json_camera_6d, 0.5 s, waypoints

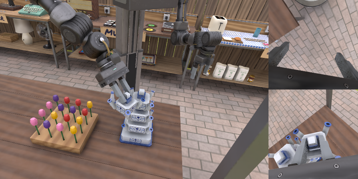R -29 27 600, 50 85 14, -62 47 -63, 27. L 379 -90 961, -7 80 59, 82 -30 50, 110. Camera 691, 7 -81 -59
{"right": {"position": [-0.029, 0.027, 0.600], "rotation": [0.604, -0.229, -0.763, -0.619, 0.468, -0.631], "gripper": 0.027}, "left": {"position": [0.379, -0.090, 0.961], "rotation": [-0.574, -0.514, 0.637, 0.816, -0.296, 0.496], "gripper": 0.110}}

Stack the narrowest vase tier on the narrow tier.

{"right": {"position": [0.029, -0.068, 0.637], "rotation": [0.741, -0.440, -0.507, -0.202, 0.573, -0.794], "gripper": 0.018}, "left": {"position": [0.378, -0.091, 0.962], "rotation": [-0.575, -0.513, 0.637, 0.816, -0.297, 0.496], "gripper": 0.110}}
